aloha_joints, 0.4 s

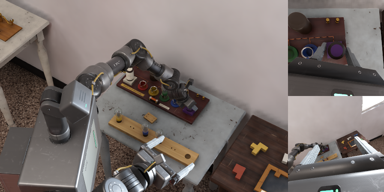R joints 137 45 -83 144 -49 -12 -14, 407 -64 720, 60 73 -32, 74 -66 -12, 110. L joints 51 65 -93 72 -26 -26 -46, 491 658 70, 37 34 -86, 69 -73 0, 59. Torso joints 914. Base. Camera 388 -764 1798, -6 65 -76, 100 8 -1
[0.883, 1.139, -1.624, 1.258, -0.462, -0.448, -0.810, 0.54, 2.398, 0.783, -1.442, 2.507, -0.850, -0.212, -0.251, 1.00, 0.914, 0.000, 0.000, 0.000]

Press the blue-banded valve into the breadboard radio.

[0.893, 1.178, -1.616, 1.339, -0.488, -0.487, -0.791, 0.54, 2.400, 0.785, -1.441, 2.510, -0.850, -0.212, -0.248, 1.00, 0.914, 0.000, 0.000, 0.000]
